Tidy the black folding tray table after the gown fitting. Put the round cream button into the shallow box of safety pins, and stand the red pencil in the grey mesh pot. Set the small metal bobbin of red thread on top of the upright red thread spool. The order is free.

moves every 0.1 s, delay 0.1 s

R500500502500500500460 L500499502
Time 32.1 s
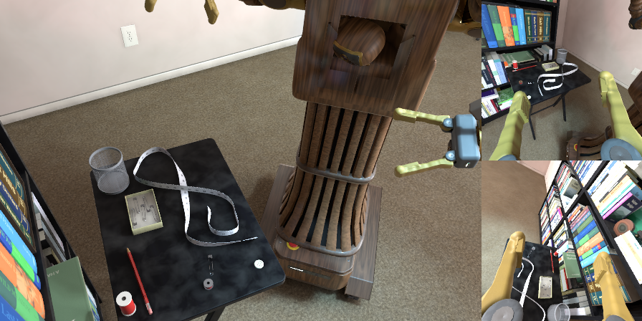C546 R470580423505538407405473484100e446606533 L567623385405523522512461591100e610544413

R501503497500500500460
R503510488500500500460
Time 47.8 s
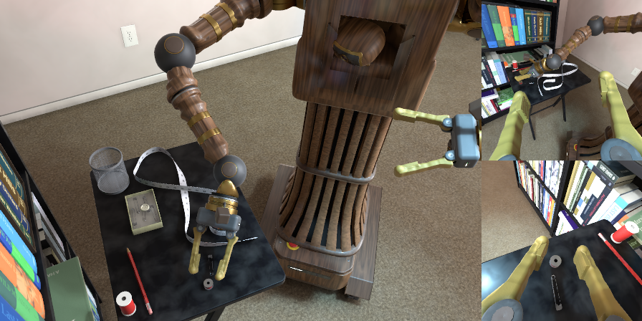C546 R479686351478556420404500526040e460617456 L567623385405523522512461591100e610544413

R500513499504500499500
R501520498505500499500
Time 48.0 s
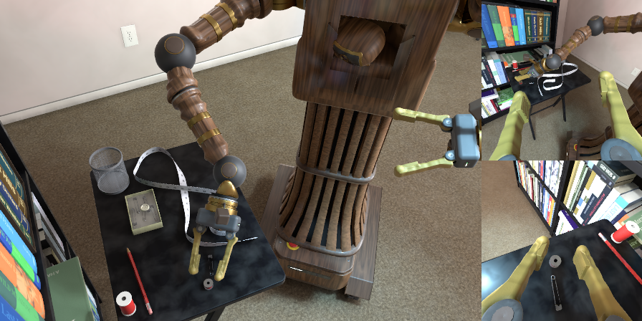C546 R479688350478557421404500526036e461617455 L567623385405523522512461591100e610544413

R501523499505500499500
R501521501504500499500
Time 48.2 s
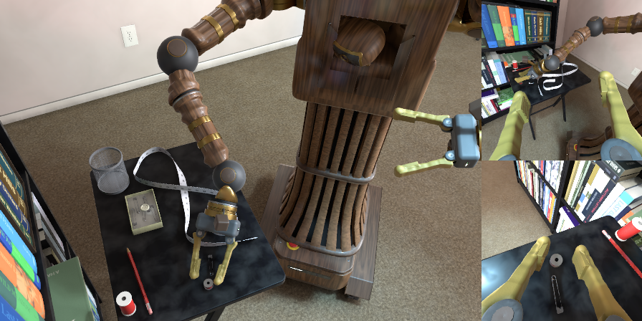C546 R479691350479559422404500526036e463618453 L567623385405523522512461591100e610544413

R501516502
R501510503
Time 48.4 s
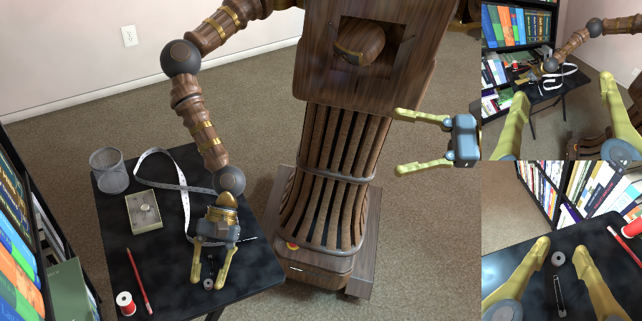C546 R479695350479561424404500526036e464619453 L567623385405523522512461591100e610544413

hold
hold
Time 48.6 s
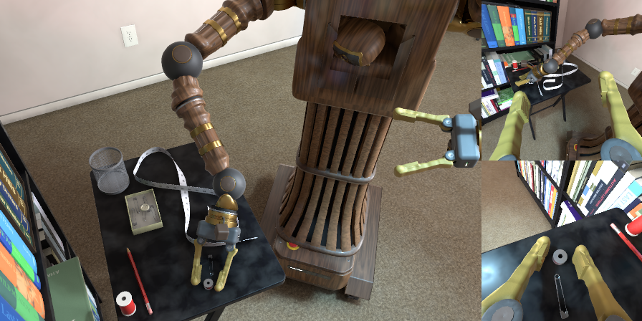C546 R479696350479561424404500526036e464620453 L567623385405523522512461591100e610544413

hold
R500499502500500500477
hold
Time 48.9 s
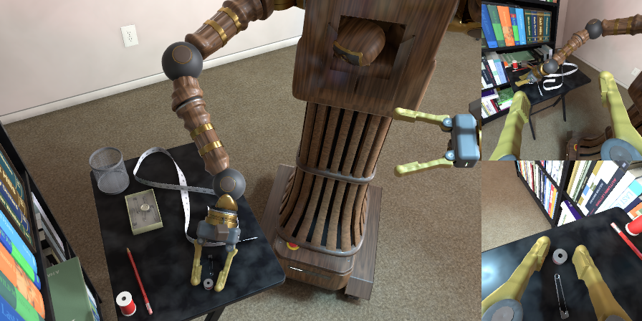C546 R479696350479561424404500526036e464620453 L567623385405523522512461591100e610544413

hold
hold
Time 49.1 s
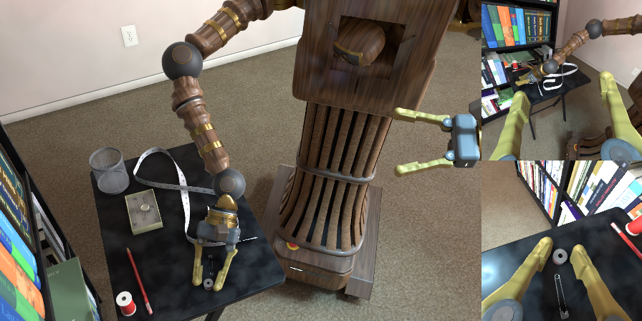C546 R479696350479561424404500526019e464620453 L567623385405523522512461591100e610544413

hold
hold
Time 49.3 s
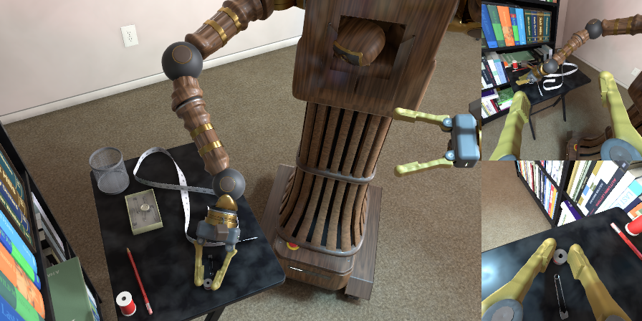C546 R479696350479561424404500526019e464620453 L567623385405523522512461591100e610544413

R501500502500500500492
hold
hold
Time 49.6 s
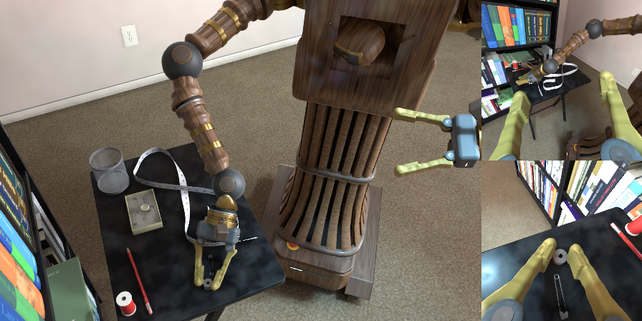C546 R478696350479561424404500526019e464620453 L567623385405523522512461591100e610544413

hold
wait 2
R499490502
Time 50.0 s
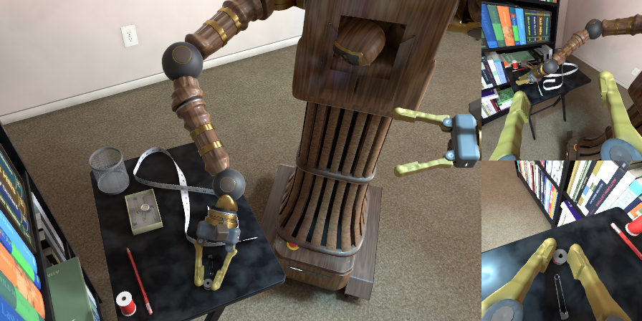C546 R479696350479561424404500526019e464620452 L567623385405523522512461591100e610544413

R495481501500501500500
R482470498500506500500
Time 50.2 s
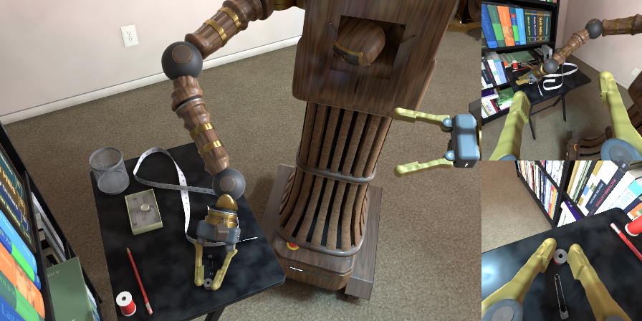C546 R478693349479561424404500527019e464619453 L567623385405523522512461591100e610544413

R467466495501512500500
R453466492501518500500
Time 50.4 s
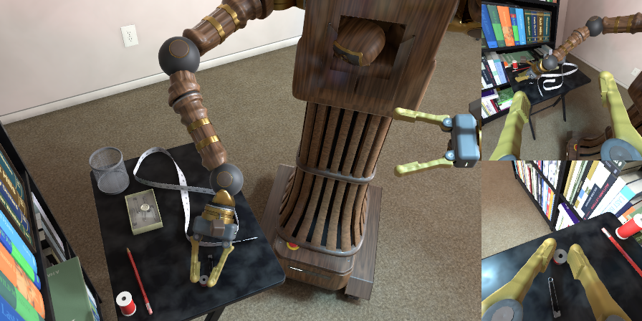C546 R474688348475561425405500531019e462615453 L567623385405523522512461591100e610544413

R444469491501521500500
R444474492501521500500
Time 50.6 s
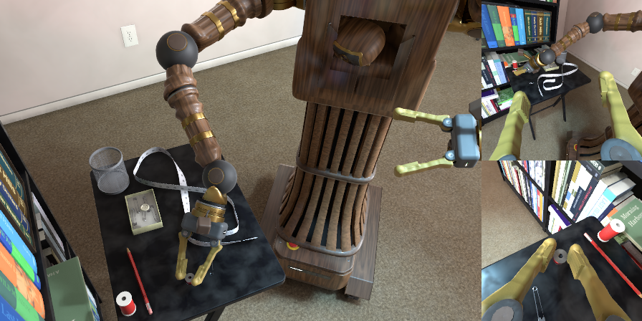C546 R465683347467562429409500542019e462612452 L567623385405523522512461591100e610544413

R448479493501519500500e517501483
R458484495500514500500
